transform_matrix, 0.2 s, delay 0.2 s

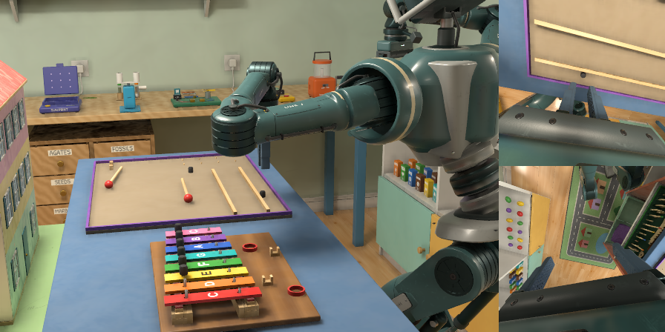R 340 -241 228, 0 0 -100, 0 100 0, 110. L 324 284 96, 0 0 -100, 85 -52 0, 23. Base. Camera -797 1328 505, 72 -64 -26, -67 -74 -2
right matrix: -1.000 0.000 0.000 0.340 0.000 1.000 0.000 -0.241 0.000 0.000 -1.000 0.228; gripper: 0.110
left matrix: 0.519 0.855 -0.003 0.324 0.855 -0.519 0.003 0.284 0.001 -0.004 -1.000 0.096; gripper: 0.023
base: 0.000 0.000 0.000

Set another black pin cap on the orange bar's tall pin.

right matrix: -1.000 0.000 0.000 0.339 0.000 1.000 0.000 -0.241 0.000 0.000 -1.000 0.228
left matrix: 0.519 0.855 0.002 0.326 0.855 -0.519 -0.006 0.281 -0.004 0.005 -1.000 0.087
